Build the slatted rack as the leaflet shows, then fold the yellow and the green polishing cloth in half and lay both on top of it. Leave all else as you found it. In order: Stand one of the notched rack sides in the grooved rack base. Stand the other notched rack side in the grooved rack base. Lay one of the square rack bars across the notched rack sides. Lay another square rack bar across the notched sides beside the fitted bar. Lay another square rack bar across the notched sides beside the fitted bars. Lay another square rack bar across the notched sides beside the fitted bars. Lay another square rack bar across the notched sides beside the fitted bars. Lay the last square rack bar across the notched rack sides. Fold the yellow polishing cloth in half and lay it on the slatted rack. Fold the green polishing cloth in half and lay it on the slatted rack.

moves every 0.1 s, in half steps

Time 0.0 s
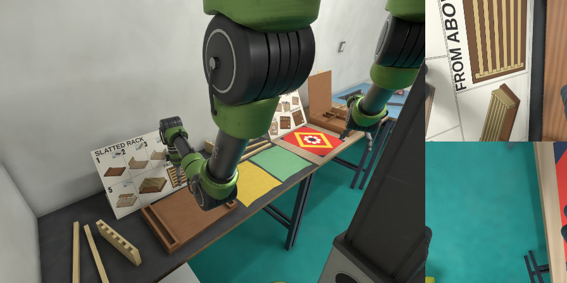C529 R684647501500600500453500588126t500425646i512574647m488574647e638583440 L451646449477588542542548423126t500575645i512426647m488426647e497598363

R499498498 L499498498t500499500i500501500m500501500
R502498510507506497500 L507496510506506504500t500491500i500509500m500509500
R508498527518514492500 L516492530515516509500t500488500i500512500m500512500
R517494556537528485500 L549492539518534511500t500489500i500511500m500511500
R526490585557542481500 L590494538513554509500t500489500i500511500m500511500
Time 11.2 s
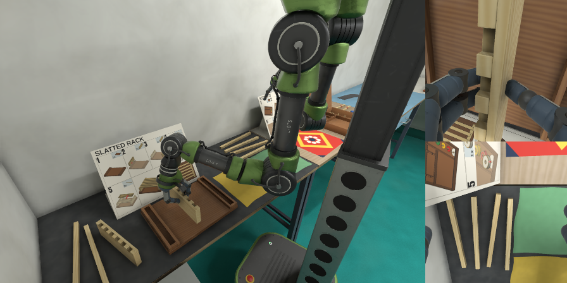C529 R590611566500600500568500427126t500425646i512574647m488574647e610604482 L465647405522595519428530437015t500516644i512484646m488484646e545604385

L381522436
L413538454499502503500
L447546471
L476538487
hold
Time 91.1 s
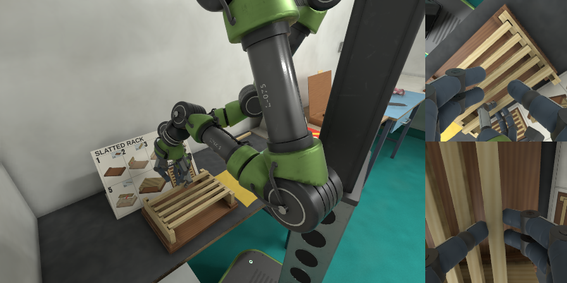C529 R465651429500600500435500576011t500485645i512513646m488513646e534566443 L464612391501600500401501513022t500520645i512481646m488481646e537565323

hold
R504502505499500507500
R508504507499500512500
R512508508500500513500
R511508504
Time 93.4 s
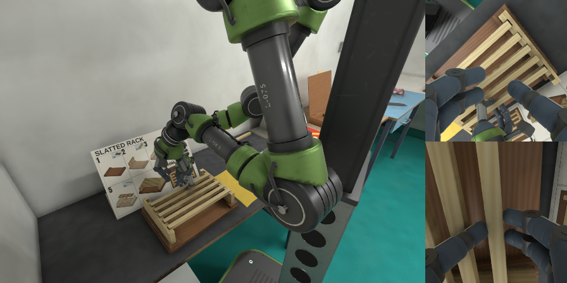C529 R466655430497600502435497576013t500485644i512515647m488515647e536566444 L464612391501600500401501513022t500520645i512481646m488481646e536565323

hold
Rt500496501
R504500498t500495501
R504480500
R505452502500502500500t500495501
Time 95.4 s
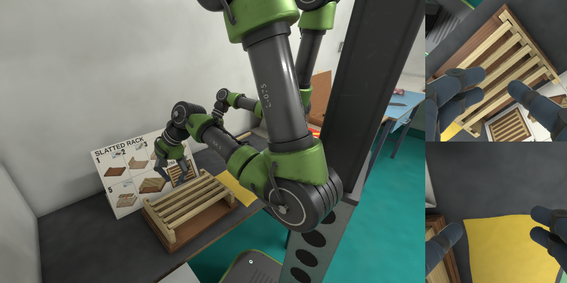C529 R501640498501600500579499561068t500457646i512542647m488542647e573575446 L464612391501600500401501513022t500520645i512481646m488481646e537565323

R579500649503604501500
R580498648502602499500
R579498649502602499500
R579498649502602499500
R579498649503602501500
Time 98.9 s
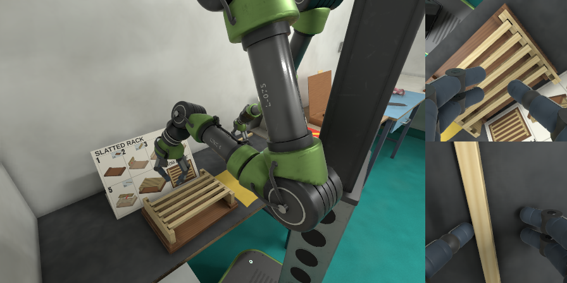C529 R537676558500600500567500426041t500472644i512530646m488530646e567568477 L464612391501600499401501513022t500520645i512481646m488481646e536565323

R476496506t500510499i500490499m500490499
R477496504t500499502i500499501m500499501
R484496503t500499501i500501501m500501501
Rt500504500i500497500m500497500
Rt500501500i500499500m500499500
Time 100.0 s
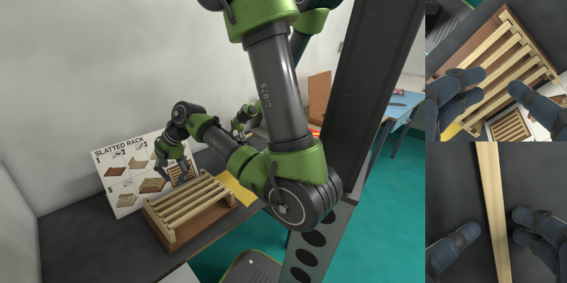C529 R533675559500600500568500426032t500476645i512524647m488524647e565567480 L464612391501600499401501513022t500520645i512481646m488481646e536565323

Rt500503499i500496499m500496499
R500498496t500502500i500497500m500497500
R501498497500498500500t500504500i500495500m500495500
Ri500496500
Rt500504500i500495500m500495500
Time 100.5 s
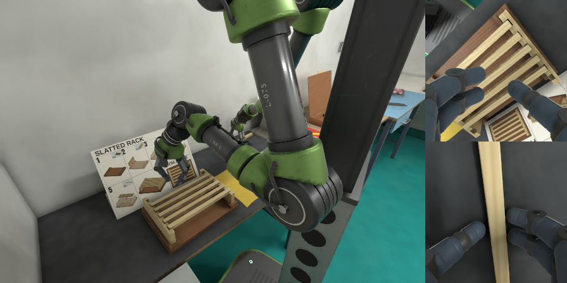C529 R533675558500600501570500429020t500481645i512518646m488518647e565568479 L464612391501600499401501513022t500520645i512481646m488481646e537565323

Rt500504500i500495500m500495500
Rt500504500i500495500m500495500
Rt500504500i500495500m500495500
Rt500499500i500498500m500495500
Rt500504499i500497499m500497499
R501498497t500509496i500494497m500494497
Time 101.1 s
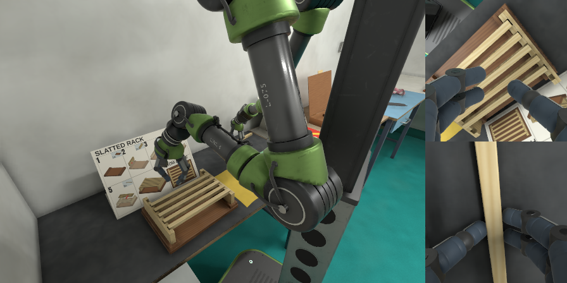C529 R533675558500600500570500429014t500483646i512514647m488513647e565567479 L464612391501600499401501513022t500520645i512481646m488481646e536565323

Rt500514494i500491496m500492496
hold
Ri500490496m500490496
Rt500511496
hold
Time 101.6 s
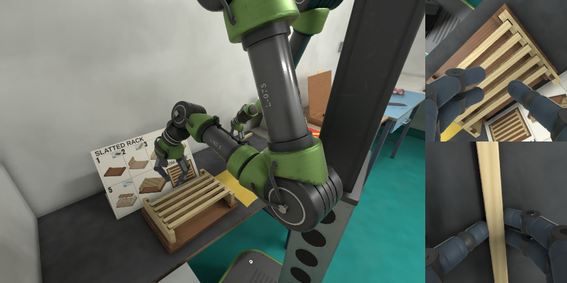C529 R533675558500600500570500429011t500486644i512514646m488513646e565568479 L464612391501600499401501513022t500520645i512481646m488481646e537565323

hold
R499470498
R499440498
R501398497
R502368495500498500500
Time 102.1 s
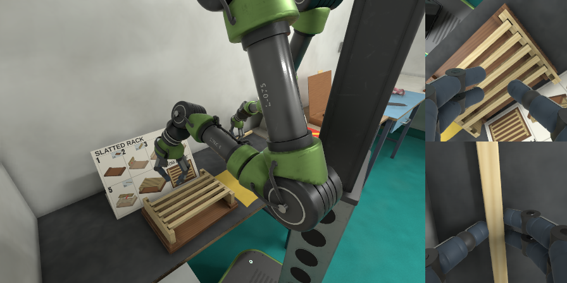C529 R533669559500600501570501429011t500485644i512514646m488513646e567570474 L464612391501600499401501513022t500520645i512481646m488481646e537565323

R502352479500490500500
R498352457500480500500
R492382420500458500500
R485416386499438498500
R482452359499422498500
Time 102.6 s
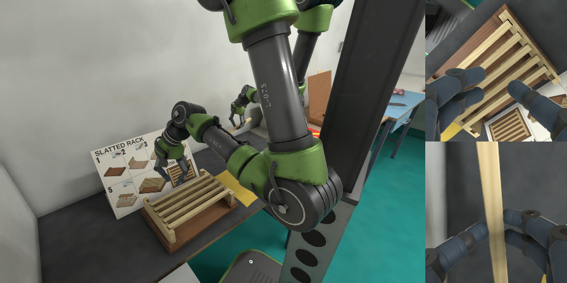C529 R532644549500600501581501442011t500485644i512514646m488513646e571574457 L464612391501600499401501513022t500520645i512481646m488481646e536565323

R480476344500414500500
R479490338498410501500
R478498336498408501500
R476500337498406501500
R474502336498406501500
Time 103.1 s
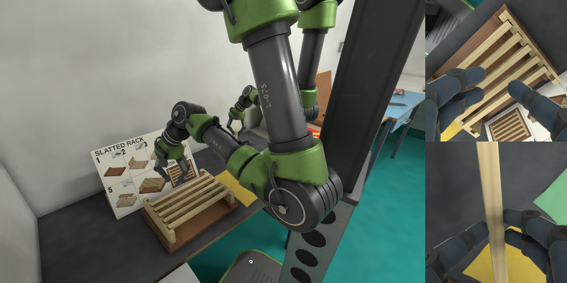C529 R528641519501600501600499496011t500485644i512514646m488513646e578575439 L464612391501600499401501513022t500520645i512481646m488481646e536565323

R469502336498406501500
R464502338498406501500
R458500339498406501500
R452500342496406502500
R447500344496406502500
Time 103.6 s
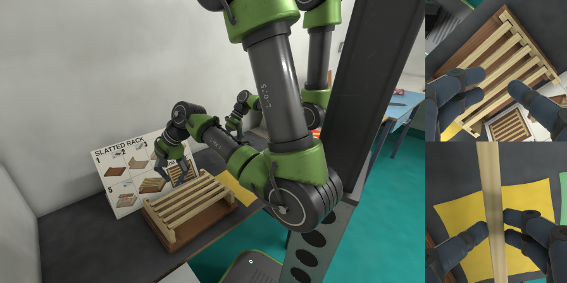C529 R521641488501600501584499555011t500485644i512513646m488513646e587573429 L464612391501600500401501513022t500520645i512481646m488481646e536565323

R441502347496406502500
R436502349496404502500
R428502351496404502500
R420502354498406501500
R415502356498406501500
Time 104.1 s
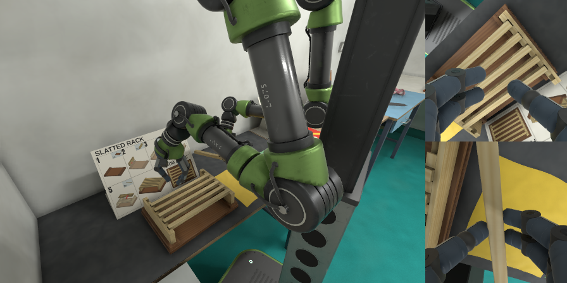C529 R510641462501600501542499591011t500485644i512514646m488513646e590573436 L464612391501600499401501513022t500520645i512481646m488481646e536565323

R409502359498408501500
R404500361496408502500
R402500362496408502500
R399500366496408502500
R390500379496408502500
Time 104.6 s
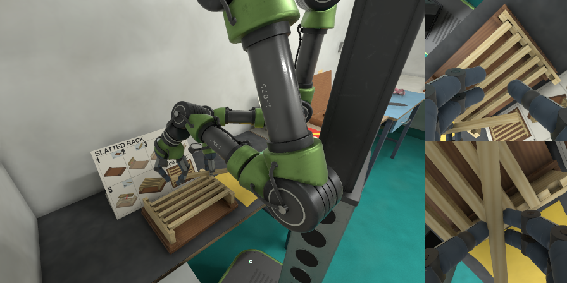C529 R491641434500600501476499597011t500485644i512513646m488513646e572575444 L464612391501600499401501513022t500520645i512481646m488481646e536565323

R379500403497412499500
R374498460497430499500
R377498519497452499500
R391512565498474501500
R412530582
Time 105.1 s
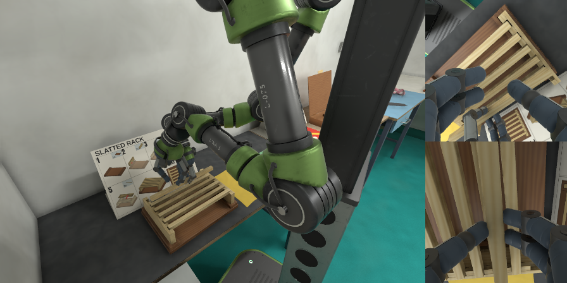C529 R467642427500600500437500577011t500485644i512514646m488513646e541568443 L464612390501600500401501513022t500520645i512481646m488481646e536565323

R443548568
R469554543
R489542520
R499524507
hold
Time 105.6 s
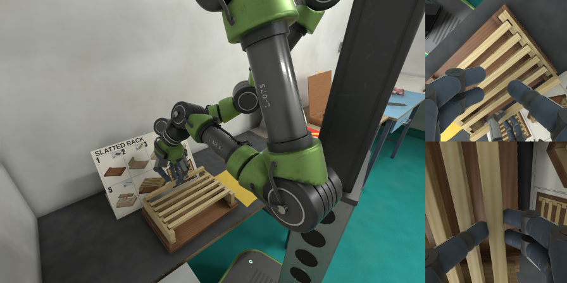C529 R460650436500600500435500576011t500485644i512514646m488513646e528562446 L464612391501600500401501513022t500520645i512481646m488481646e537565323

hold
hold
hold
hold
hold
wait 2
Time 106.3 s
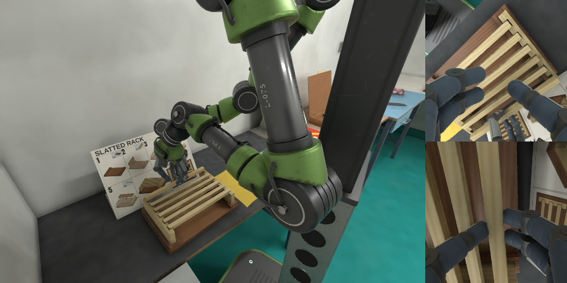C529 R460651436500600500435500576011t500485644i512514646m488513646e528562446 L464612391501600500401501513022t500520645i512481646m488481646e537565323

R504500500500500504500
R505504502500500511500
R507506501500500513500
R508510499
R505510498499500507500
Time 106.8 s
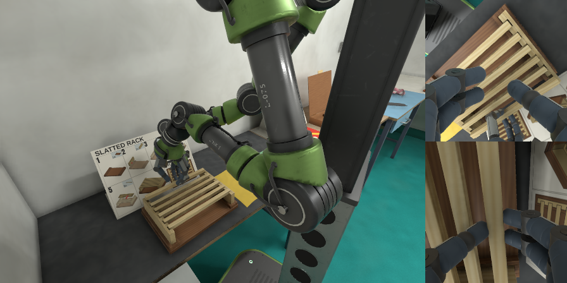C529 R460652436494600500436496576011t500485644i512514646m488513646e532565446 L464612391501600500401501513022t500520645i512481646m488481646e537565323

R506512499501500502500
R508512503
R507510506504500498500
R506510504505500496500
R504508500505498496500
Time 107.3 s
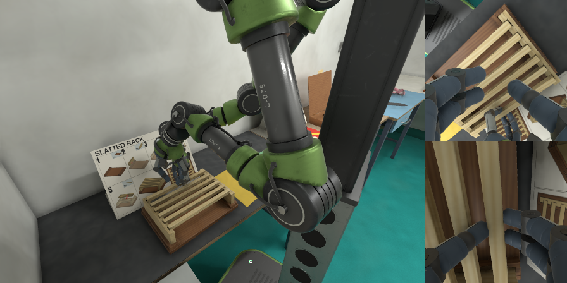C529 R461654436495600502435496576011t500485644i512514646m488513646e532565446 L464612391501600500401501513022t500520645i512481646m488481646e537565323

R502508499
R501508497501500497500
Rt500510497m500489496
hold
hold
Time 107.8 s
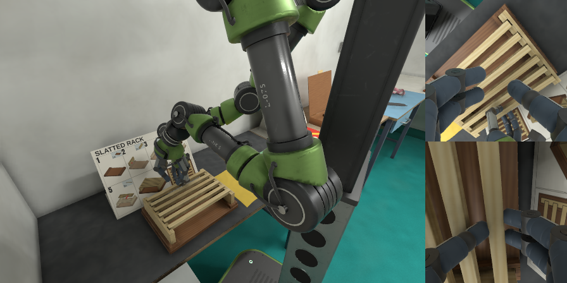C529 R461655436497600502435496576011t500486644i512514646m488514646e530563446 L464612391501600500401501513022t500520645i512481646m488481646e537565323

hold
R502498499
hold
hold
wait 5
Rt500508497i500491497m500491496 Lt500503500i500497500m500497500
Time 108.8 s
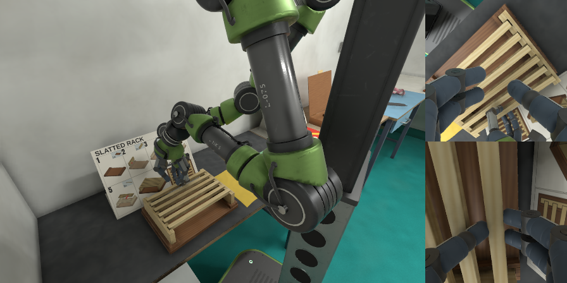C529 R460655436497600502435496576011t500486645i512514646m488513646e530563446 L464612391501600500401501513022t500520645i512481646m488481646e537565323

Rt500504499i500496499m500496499 Lt500512500i500488500m500488500
R504502498t500499500i500501500m500501500 Lt500518500i500482500m500482500
Rt500498500i500502500m500502500
Rt500496500i500503500m500503500
Li500496500m500496500
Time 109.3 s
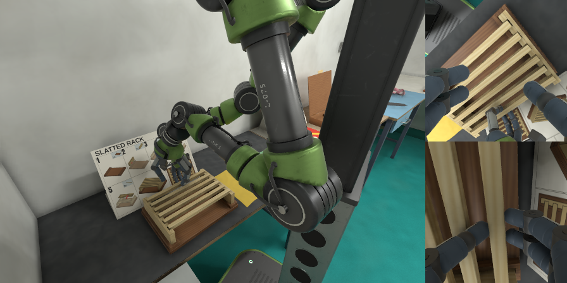C529 R461655436497600502435496576014t500486644i512516647m488516647e530563446 L464612391501600500401501513056t500537645i512465646m488464646e537565323

Rt500495501
Rt500494501
hold
Rt500493502
R505500498t500492502
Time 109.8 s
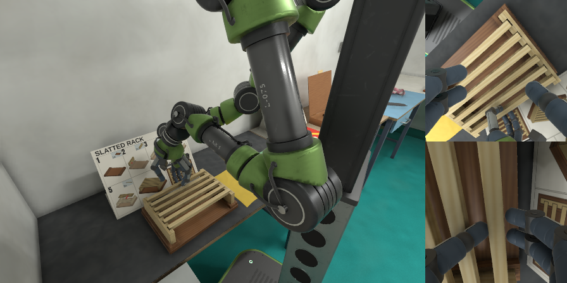C529 R460655436497600502435496576016t500485644i512518647m488517647e530563446 L464612391501600500401501513058t500538645i512463646m488463646e537565323

R505484498 L493498494500490500500
R505464498t500490502i500502499m500502499 L480498489501478502500
R505448498t500480502i500511500m500511500 L460498479501458502500
R504440498t500470500i500519500m500519500 L440498470501440502500
R503452501t500480499 L423496460500422500500
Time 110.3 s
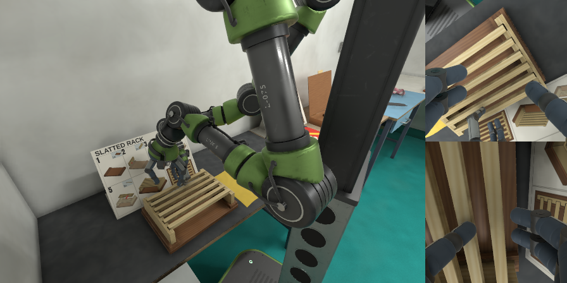C529 R461649436497600502435496576042t500466646i512526647m488526647e533565445 L459612388500600500400500495058t500538645i512463646m488463646e536566328

Rt500494500 L409496455500412500500
Rt500504500 L409496455498410501500
Rm500502500 L415496457499416503500
L433496464499432503500
L450496472499448503500
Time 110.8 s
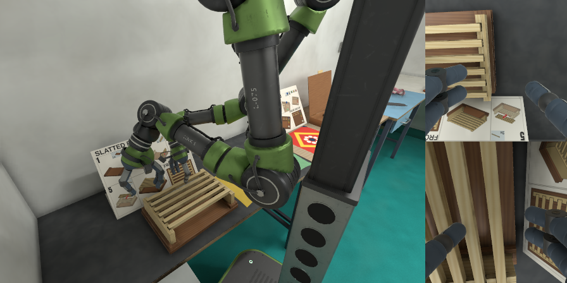C529 R461646436497600502435496576059t500461645i512536647m488536647e534566445 L443612381500600501415501447058t500538645i512463646m488463646e528572344

L472498482498468501500
hold
hold
L500498500
hold
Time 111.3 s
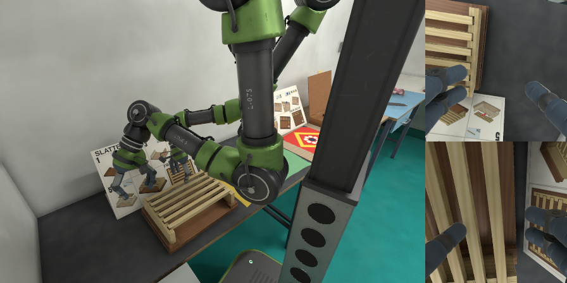C529 R461646436497600502435496576058t500461645i512536647m488536647e534566445 L438612378500600500427500432058t500538645i512463646m488463646e524573347

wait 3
L504498500
hold
L505498502
hold
L504498500
hold
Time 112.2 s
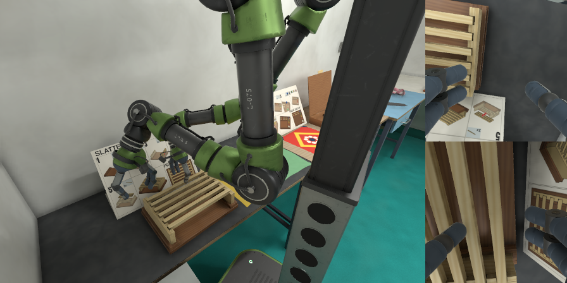C529 R461646436497600502435496576058t500461645i512536647m488536647e534566445 L438611378500600500427500432058t500538645i512463646m488463646e524573347

hold
B499498500
B497489500
B493475500
B490460500
